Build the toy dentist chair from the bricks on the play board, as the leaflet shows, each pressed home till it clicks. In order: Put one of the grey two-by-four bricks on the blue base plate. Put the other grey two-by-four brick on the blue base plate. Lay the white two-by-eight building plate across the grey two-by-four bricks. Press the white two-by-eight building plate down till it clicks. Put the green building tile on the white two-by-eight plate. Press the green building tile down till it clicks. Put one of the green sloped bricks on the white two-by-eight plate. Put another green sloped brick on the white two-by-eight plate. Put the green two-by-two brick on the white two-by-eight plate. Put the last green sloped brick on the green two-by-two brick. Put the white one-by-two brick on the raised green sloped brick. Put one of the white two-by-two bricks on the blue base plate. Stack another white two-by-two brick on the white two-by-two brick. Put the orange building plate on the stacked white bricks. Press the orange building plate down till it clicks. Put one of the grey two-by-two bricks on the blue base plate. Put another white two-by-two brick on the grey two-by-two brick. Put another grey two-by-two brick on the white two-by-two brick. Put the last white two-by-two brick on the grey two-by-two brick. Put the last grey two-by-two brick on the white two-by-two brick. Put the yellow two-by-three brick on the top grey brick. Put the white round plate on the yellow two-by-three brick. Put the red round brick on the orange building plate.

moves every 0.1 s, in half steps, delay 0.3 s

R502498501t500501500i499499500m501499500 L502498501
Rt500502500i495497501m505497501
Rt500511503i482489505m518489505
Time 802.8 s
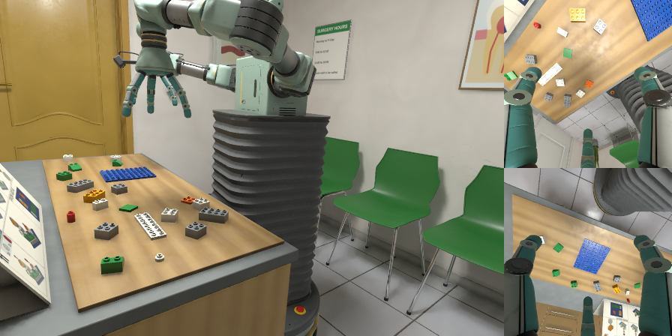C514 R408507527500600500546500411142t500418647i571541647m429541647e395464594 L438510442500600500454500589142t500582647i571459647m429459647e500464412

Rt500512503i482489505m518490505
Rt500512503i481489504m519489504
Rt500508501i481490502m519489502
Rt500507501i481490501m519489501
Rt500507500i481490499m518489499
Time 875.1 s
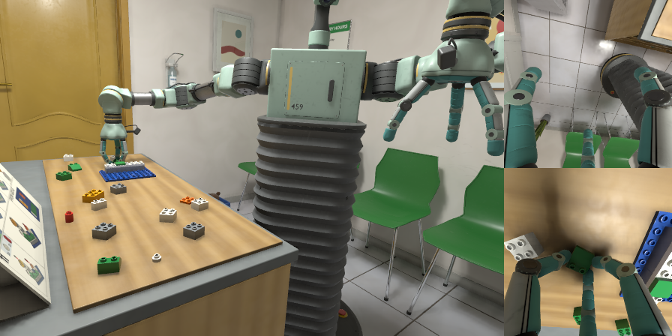C514 R371566526500600500524500403028t500463647i512508648m488508648e430502565 L579510372500600500402500522142t500582647i571459647m429459647e642464401

Rt500513496i492492495m508492494
Rt500515496m505492496
Rt500513496i495492496m505491496
R503492500500498500500i495491496
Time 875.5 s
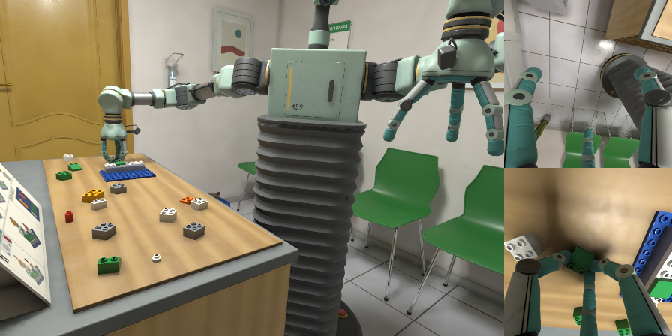C514 R371566526500600500524500403020t500463647i507506644m494506645e430502565 L579510372500600500402500522142t500582647i571459647m429459647e642464401

R503470493500490500500
R507446482500476500500e491472498
R508444478500450500500t500514496i496491496m504490496e488462498
R510458478500426500500e488466496
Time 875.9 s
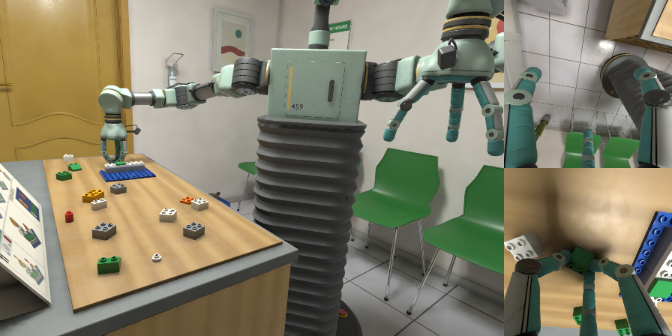C514 R371565526500600500524500403020t500463647i507506645m494506645e430502565 L579510372500600500402500522142t500582647i571459647m429459647e642464401

R509476479500410500500e488466496
R506482479500404500500i497491496m503490496e489470494
R507486482500402500500
R507488482500402500500i498491497m502490496
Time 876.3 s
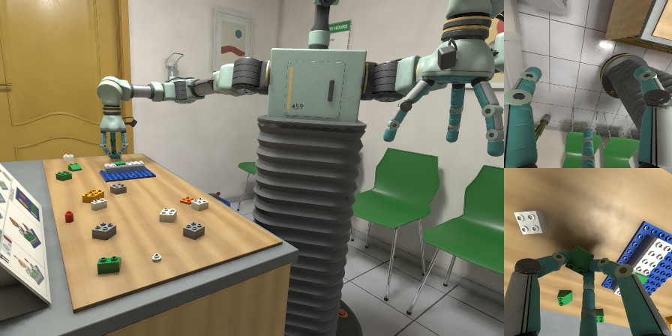C514 R372557523500600500553500415020t500463647i507506645m494505645e428496565 L579510372500600500402500522142t500582647i571459647m429459647e642464401

R508490484500402500500
R507490482500402500500e491474492
R508490484499400502500e492478494
R507490485497402500500e492478494
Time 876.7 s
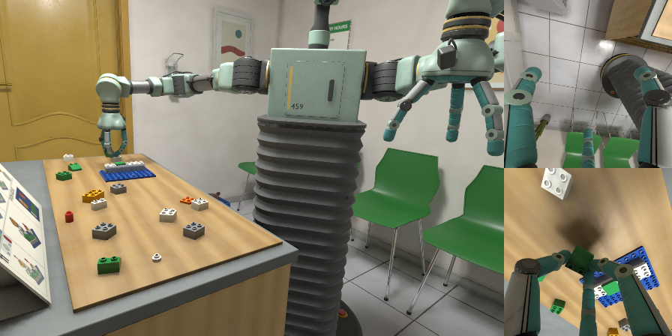C514 R373556519500600500591500458020t500463647i507505645m493505645e426491564 L579510372500600500402500522142t500582647i571459647m429459647e642464401

R507492485498402499500e490480490
R505492484500402500500i499491497m501490497
R507492482500400500500
R508494484499400502500
